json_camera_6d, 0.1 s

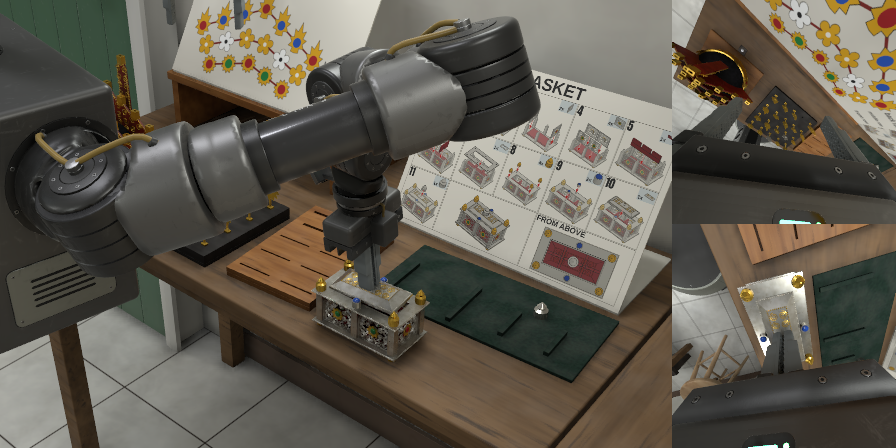R 45 73 1209, 10 82 57, 62 -50 61, 3. L -224 -351 1525, 0 85 52, 98 10 -17, 110. Base. Camera 788, 1 -85 -52
{"right": {"position": [0.045, 0.073, 1.209], "rotation": [-0.778, -0.292, 0.556, 0.621, -0.497, 0.607], "gripper": 0.003}, "left": {"position": [-0.224, -0.351, 1.525], "rotation": [0.196, -0.512, 0.837, 0.981, 0.105, -0.166], "gripper": 0.110}, "base": [0.000, 0.000, 0.000]}

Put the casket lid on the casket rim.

{"right": {"position": [0.042, 0.073, 1.209], "rotation": [-0.778, -0.292, 0.557, 0.620, -0.497, 0.606], "gripper": 0.000}, "left": {"position": [-0.225, -0.351, 1.525], "rotation": [0.196, -0.512, 0.837, 0.981, 0.105, -0.166], "gripper": 0.110}, "base": [0.000, 0.000, 0.000]}
